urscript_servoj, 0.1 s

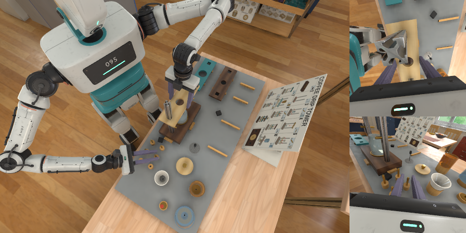R joints 39 61 -77 111 115 -11 -65, 435 -78 74, 38 81 -44, 91 -42 0, 26. L joints 112 53 -100 128 -75 79 4, 355 155 248, 5 -15 -99, 94 34 0, 79. Torso joints 389. Base. Camera 668 -91 970, -34 22 -91, 64 77 -5
servoj([0.6800, 1.0589, -1.3480, 1.9319, 2.0031, -0.1993, -1.1265]) # right
rq_move(203) # right
servoj([1.9556, 0.9166, -1.7404, 2.2298, -1.3095, 1.3852, 0.0632]) # left
rq_move(97) # left
set_torso([0.389])
set_base([0.000, 0.000, 0.0000])

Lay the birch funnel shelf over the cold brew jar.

servoj([0.6854, 1.0614, -1.3521, 1.9348, 2.0002, -0.1979, -1.1212]) # right
servoj([1.8860, 0.9192, -1.8037, 2.2560, -1.4217, 1.3118, 0.0821]) # left
rq_move(116) # left
set_base([0.000, 0.000, 0.0002])
